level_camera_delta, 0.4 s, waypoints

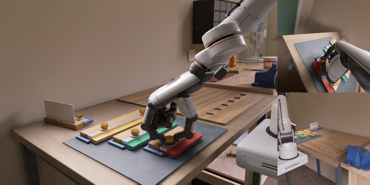R 71 282 583, 1 100 0, -97 1 23, 7, tips 21 45 155, 28 84 156, 9 63 98, -14 58 88, -31 58 79. Camera 317, -1 24 97, 100 4 0

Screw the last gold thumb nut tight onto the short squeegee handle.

R499499499499500501507t504495499i498507500m500500499r500500500l501500500
